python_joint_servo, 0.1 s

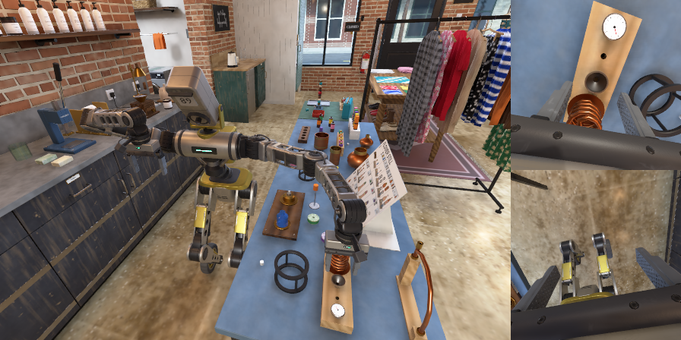R joints 133 41 -95 114 -50 98 -106, 315 -134 281, 0 0 -100, 0 -100 0, 110. L joints 100 62 -97 47 -86 90 -14, 492 572 112, 8 0 -100, 2 -100 0, 66. Torso joints 301. Base. Camera 1010 453 751, -83 -21 -51, -22 97 -4
right.servo_j([2.329, 0.720, -1.659, 1.992, -0.880, 1.712, -1.843])
right.gripper.move(0.110)
left.servo_j([1.743, 1.088, -1.700, 0.824, -1.508, 1.565, -0.250])
left.gripper.move(0.066)
torso.move(0.301)
base.move(0.000, 0.000, 0.000)

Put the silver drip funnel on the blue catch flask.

left.servo_j([1.688, 1.101, -1.699, 0.848, -1.494, 1.510, -0.239])
